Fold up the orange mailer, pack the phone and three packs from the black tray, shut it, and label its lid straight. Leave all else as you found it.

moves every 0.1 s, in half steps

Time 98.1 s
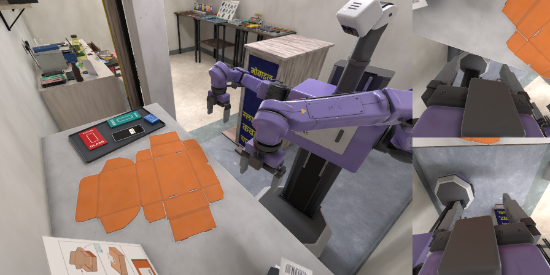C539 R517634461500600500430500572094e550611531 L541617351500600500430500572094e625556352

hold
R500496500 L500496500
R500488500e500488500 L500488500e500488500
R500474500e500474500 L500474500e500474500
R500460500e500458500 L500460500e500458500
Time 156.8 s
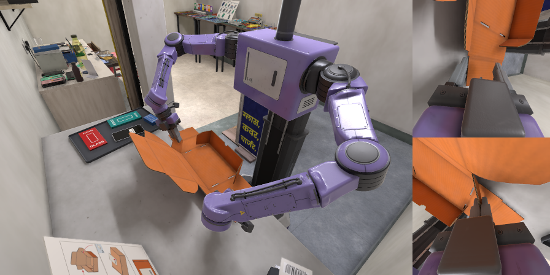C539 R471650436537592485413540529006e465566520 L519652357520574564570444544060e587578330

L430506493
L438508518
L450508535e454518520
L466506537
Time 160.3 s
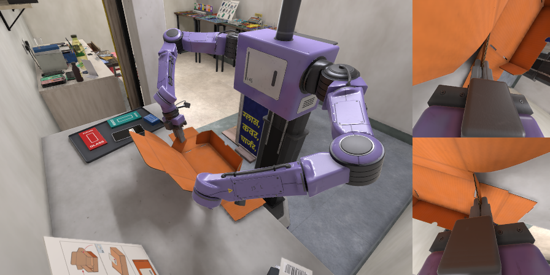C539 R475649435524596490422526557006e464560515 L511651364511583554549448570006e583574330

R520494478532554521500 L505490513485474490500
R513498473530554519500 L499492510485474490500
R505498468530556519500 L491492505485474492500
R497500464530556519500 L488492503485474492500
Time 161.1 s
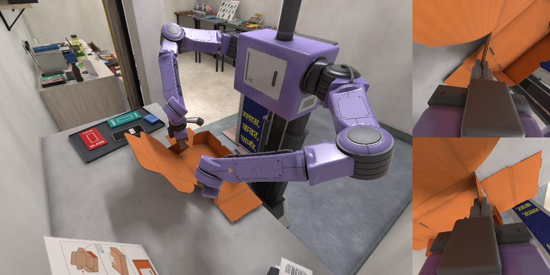C539 R477648424504598521475481595006e467550483 L509648366505591540517460590006e583568329

R484508460530554519500e540506397 L480494504485474490500
R482510460530554521500e544516402 L482494504485474490500
R480510460530554521500e547528406 L480492504485474490500
R476512459530554521500e551542410 L480494504485474490500
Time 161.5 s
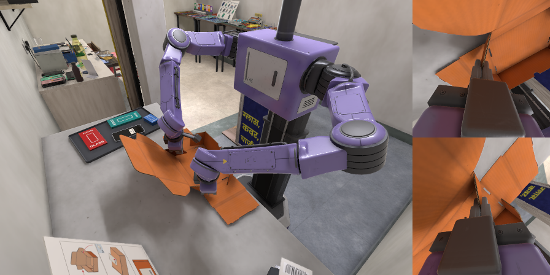C539 R474650417503593538508462592006e474552467 L505647367505594533500467595006e579565330

R476512461528550519500 L480494504487474491500
R477508468519536514500 L478496500490482495500
R478504476 L480498494494490497500
R479502484 L479498490
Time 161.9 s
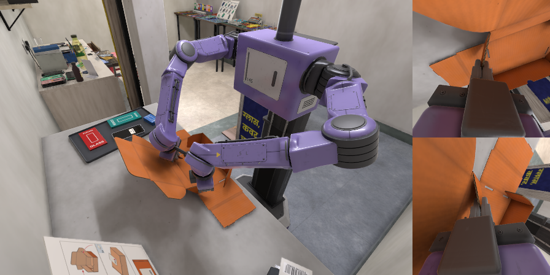C539 R470651412505587549532452582006e481560455 L502647367505596527488474596006e575562332

R481500490498498502500 L483500490
R484496498486482501500 L485502492495500506500
R489494509474464501500 L489502493493500511500
R492492517464450503500e448438577 L491504493488500517500
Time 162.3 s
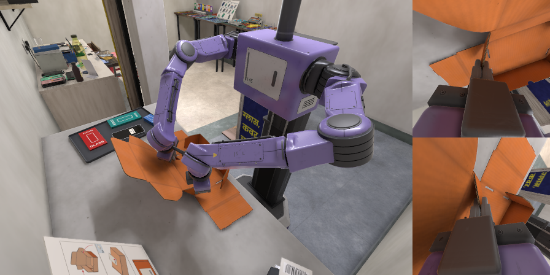C539 R467651411501590544526457587006e480558457 L499647365503597525488475596006e573562333

R494492524460442502500 L492502495488498519500
R492494523460440502500 L490504499486494519500e519500492
R488498523462438502500 L488504501484490519500e513496495
R486500523466436503500 L488506503482486516500e508494497
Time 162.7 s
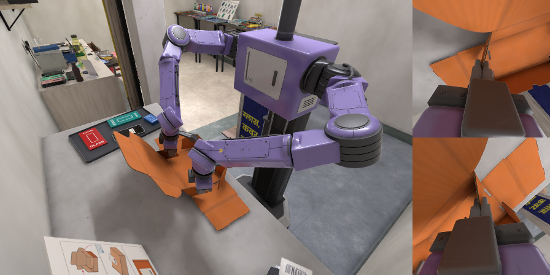C539 R466650415489597521495478597006e472549472 L498648365492598518489481597006e576562331

R486504523467436505500 L490506503482484516500
R482506524467436505500 L490504503482482516500
R480508524469434507500e472512602 L488504503482482516500
R474512522471434507500e476522602 L488506503482482516500
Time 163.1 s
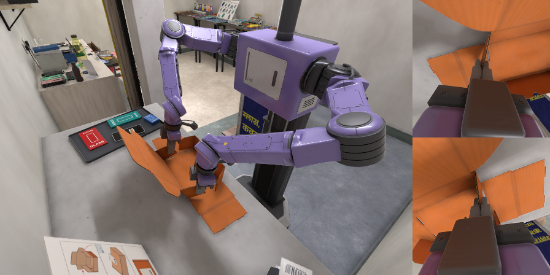C539 R463650418482598497460496592006e467547488 L496648365482598507481489597006e577560331

R474514520475436510500e483526593 L487510505482482518500
R478516518479448512500e489526575 L491512507484482519500
R487518515485464515500 L497512510486484517500
R493518507491480511500 L499510508491488511500
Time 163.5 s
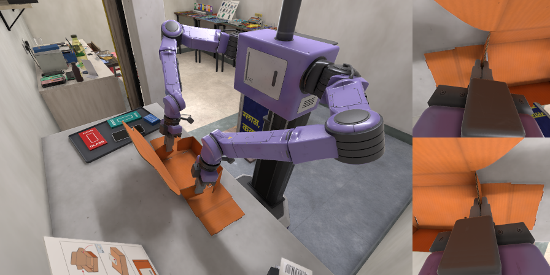C539 R460651421479595477433503574006e464551502 L495650366471596496471496596006e576560332

R498514504495492506500 L500508504
hold
hold
hold
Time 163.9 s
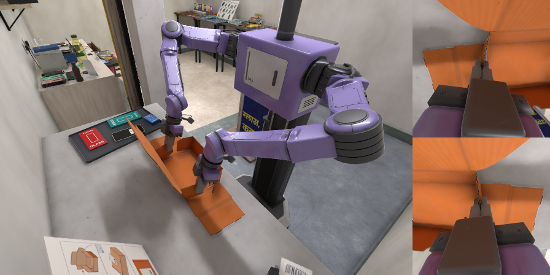C539 R460651422477594474430503572006e464551504 L495650367469595493469497595006e575560332

hold
R496510500502502498510
R496510500502502498508
R496506498502500498500
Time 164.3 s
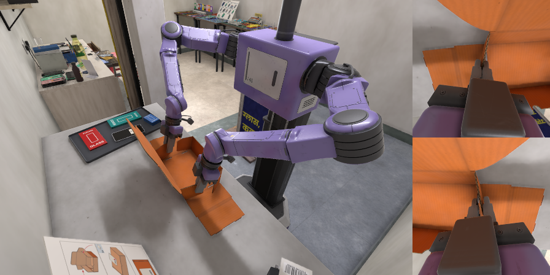C539 R460652422477594474431503572014e464552504 L495650367469595493469497595006e576560332

hold
R504486502 L500506498500500502500
R507462509 L502508500498500504500
R512432521501502494500 L504510502495500508500
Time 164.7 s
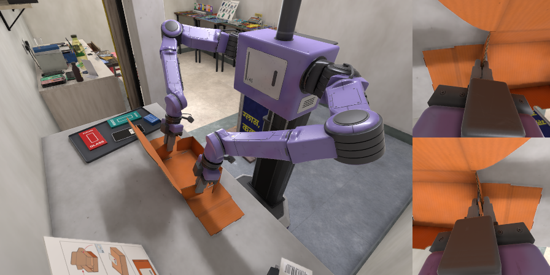C539 R461649423478594475430503572014e464551505 L495650367467594492469497595006e576560332

R512410539499504488500e515458576 L506512503491500511500
R506412565499510474500e522472609 L506512505491500511500
R492434586496514455500e526502627 L506510505493500509500
R476466602493516443500e531532634 L504508504497500508500
